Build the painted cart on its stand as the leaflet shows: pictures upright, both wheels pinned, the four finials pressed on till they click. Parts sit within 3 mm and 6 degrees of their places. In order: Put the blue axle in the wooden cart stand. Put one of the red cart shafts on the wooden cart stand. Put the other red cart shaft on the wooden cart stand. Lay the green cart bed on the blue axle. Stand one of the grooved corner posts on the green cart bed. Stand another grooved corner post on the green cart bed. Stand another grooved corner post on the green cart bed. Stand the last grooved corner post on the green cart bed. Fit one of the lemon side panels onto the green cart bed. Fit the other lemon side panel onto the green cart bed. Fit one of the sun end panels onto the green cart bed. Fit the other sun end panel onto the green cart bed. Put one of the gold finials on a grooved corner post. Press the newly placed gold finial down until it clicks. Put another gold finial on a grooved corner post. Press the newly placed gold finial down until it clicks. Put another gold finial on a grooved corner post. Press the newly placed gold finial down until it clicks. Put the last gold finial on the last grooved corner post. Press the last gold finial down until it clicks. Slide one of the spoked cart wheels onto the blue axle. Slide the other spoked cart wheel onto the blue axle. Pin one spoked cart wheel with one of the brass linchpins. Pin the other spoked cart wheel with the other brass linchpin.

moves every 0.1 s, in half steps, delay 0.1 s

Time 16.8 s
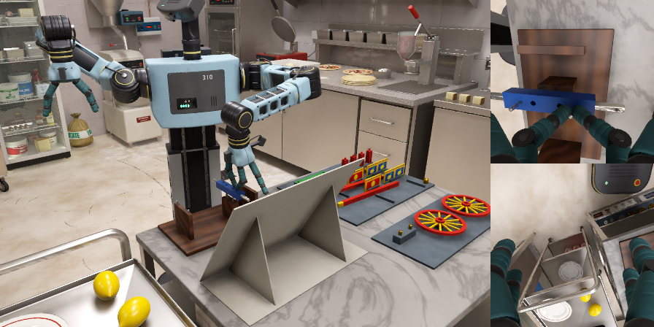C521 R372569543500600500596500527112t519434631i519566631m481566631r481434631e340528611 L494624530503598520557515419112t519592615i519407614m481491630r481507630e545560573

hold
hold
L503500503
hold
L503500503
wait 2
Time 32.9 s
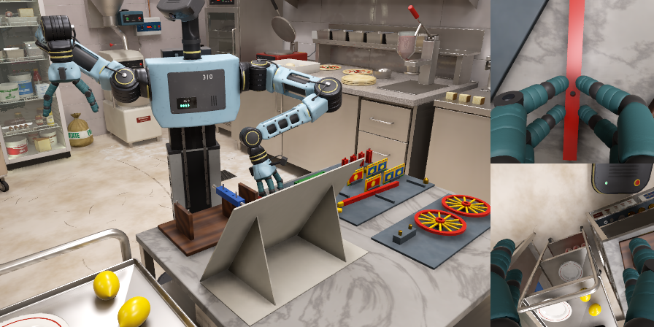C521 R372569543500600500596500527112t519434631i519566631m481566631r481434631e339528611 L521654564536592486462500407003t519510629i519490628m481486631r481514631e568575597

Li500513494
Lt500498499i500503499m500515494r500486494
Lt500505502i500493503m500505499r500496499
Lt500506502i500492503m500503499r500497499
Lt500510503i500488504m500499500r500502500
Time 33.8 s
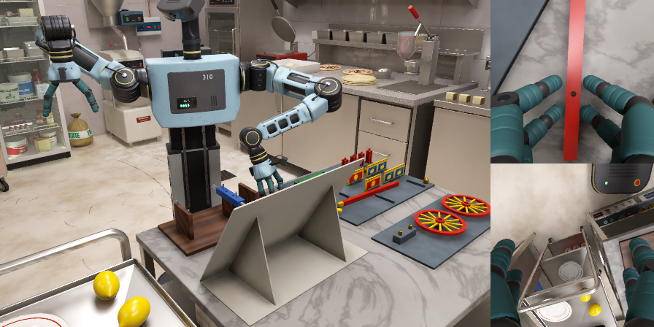C521 R372569543500600500596500527112t519434631i519566631m481566631r481434631e339528611 L521654564536592486462500407027t519522631i519479631m481480631r481520631e568575597

Li500499500
hold
L502486501501500502500
L507464498502500507500
L524446490506502516500
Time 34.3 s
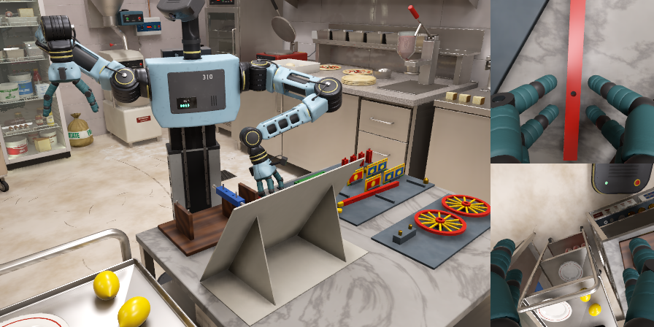C521 R372569543500600500596500527112t519434631i519566631m481566631r481434631e339528611 L521653564535592486462500407030t519523631i519477631m481477631r481523631e569574597

L549434481510504528500
L572444469516504538500
L590466462518506545500
L589498462515504542500
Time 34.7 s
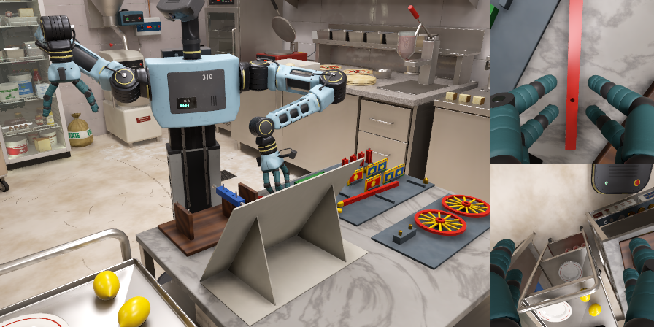C521 R372569543500600500596500527112t519434631i519566631m481566631r481434631e339528611 L528644561521597492461501408030t519523631i519477631m481477631r481523631e576568611

L569532470511504533500
L543542481506502521500
L521534494
hold
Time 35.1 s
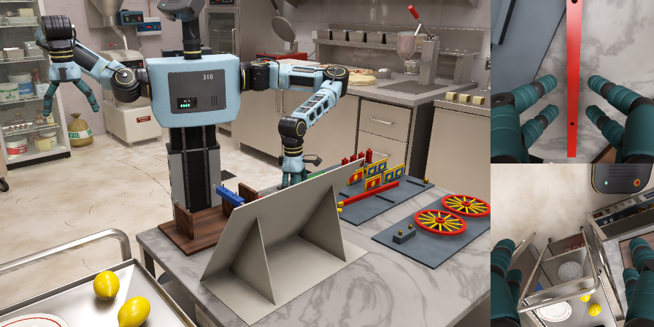C521 R372568543500600500596500527112t519434631i519566631m481566631r481434631e339528611 L538648556504600498459500409030t519523631i519477631m481477631r481523631e578568617

hold
L501502502
hold
hold
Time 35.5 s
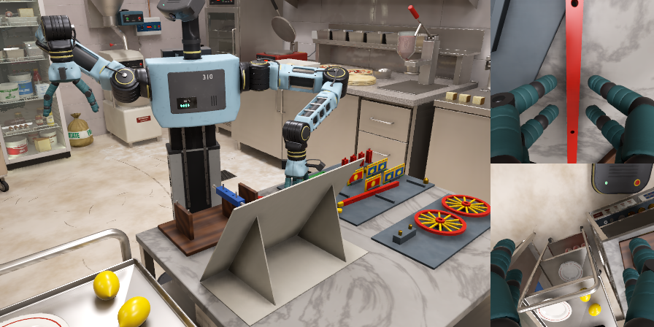C521 R372568543500600500596500527112t519434631i519566631m481566631r481434631e339528611 L539650556503600498459500409030t519523631i519477631m481477631r481523631e578568617

L500516500
L500530500
L499536502
L500530500
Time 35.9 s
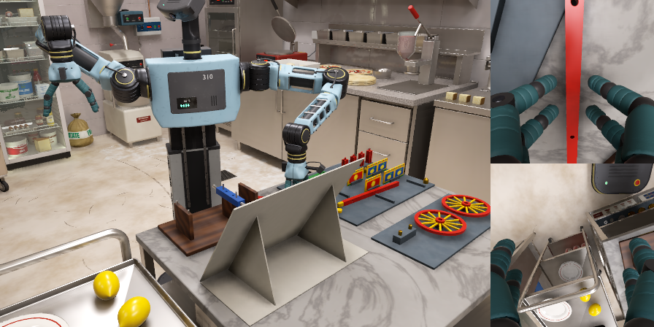C521 R372568543500600500596500527112t519434631i519566631m481566631r481434631e339528611 L539653556503600499459500409030t519523631i519477631m481477631r481523631e577570616

L499520502
hold
hold
hold
